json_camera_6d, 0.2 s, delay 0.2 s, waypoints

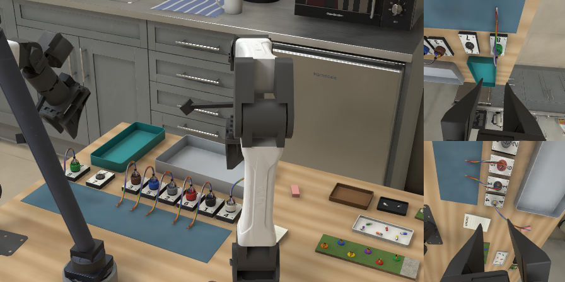R 40 37 1266, 5 87 49, 8 -49 87, 47. L -345 -21 1412, 29 52 80, -81 -31 49, 42. Camera 778, 1 -88 -47
{"right": {"position": [0.040, 0.037, 1.266], "rotation": [-0.996, 0.004, 0.089, 0.075, -0.490, 0.868], "gripper": 0.047}, "left": {"position": [-0.345, -0.021, 1.412], "rotation": [-0.500, 0.801, -0.330, -0.814, -0.305, 0.494], "gripper": 0.042}}

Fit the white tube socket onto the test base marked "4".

{"done": true}
